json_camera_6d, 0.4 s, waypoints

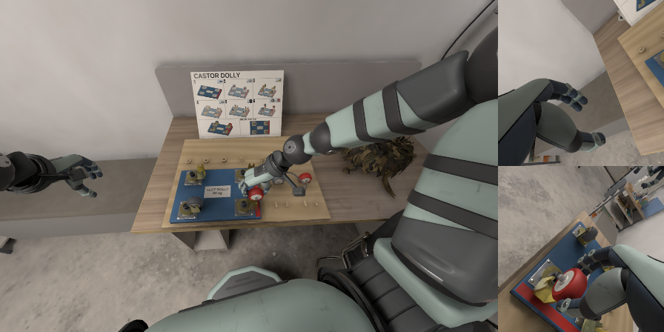R 19 82 519, 0 62 79, -100 2 -1, 42, tips 12 10 105, 21 65 105, 5 64 105, -8 36 47. L -375 42 401, 0 61 79, 39 73 -56, 45, tips 12 -10 105, 19 -68 105, 5 -68 106, -8 -34 55. Base. Camera 594, 0 -61 -79
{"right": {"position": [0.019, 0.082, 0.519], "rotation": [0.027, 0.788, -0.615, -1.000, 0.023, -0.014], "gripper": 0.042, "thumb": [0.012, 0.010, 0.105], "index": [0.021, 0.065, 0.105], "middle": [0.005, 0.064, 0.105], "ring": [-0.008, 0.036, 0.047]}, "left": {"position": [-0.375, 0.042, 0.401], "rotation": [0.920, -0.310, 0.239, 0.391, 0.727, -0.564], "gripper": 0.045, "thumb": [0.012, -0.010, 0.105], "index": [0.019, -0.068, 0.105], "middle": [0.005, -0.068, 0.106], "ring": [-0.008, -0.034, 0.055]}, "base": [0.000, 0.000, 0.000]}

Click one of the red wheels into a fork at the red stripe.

{"right": {"position": [0.016, 0.092, 0.532], "rotation": [-0.019, 0.801, -0.598, -1.000, -0.018, 0.008], "gripper": 0.027, "thumb": [0.016, 0.042, 0.097], "index": [0.018, 0.048, 0.101], "middle": [0.005, 0.050, 0.101], "ring": [-0.008, 0.036, 0.047]}, "left": {"position": [-0.375, 0.042, 0.401], "rotation": [0.920, -0.310, 0.239, 0.391, 0.727, -0.564], "gripper": 0.045, "thumb": [0.012, -0.010, 0.104], "index": [0.020, -0.068, 0.105], "middle": [0.005, -0.068, 0.106], "ring": [-0.008, -0.034, 0.055]}, "base": [0.000, 0.000, 0.000]}
